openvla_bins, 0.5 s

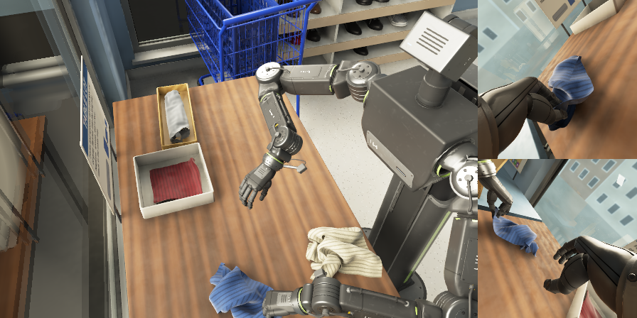R 50 125 1158, -16 79 60, -71 33 -62, 40, tips 12 13 104, 18 66 106, 3 66 105, -11 66 102, -23 68 92. L 91 403 1056, -13 65 75, 97 23 -2, 0, tips 14 -30 105, 19 -40 105, 4 -40 106, -11 -39 102, -23 -40 92. Base. Camera 1906, -3 -67 -74

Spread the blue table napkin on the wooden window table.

128 128 128 128 128 128 127 128 128 128 128 128 128 128 128 128 128 128 128 128 128 128 127 124 125 128 125 131 0 128 128 128 128 128 128 128 128 128 128 128 128 128 128 128 128 128 128
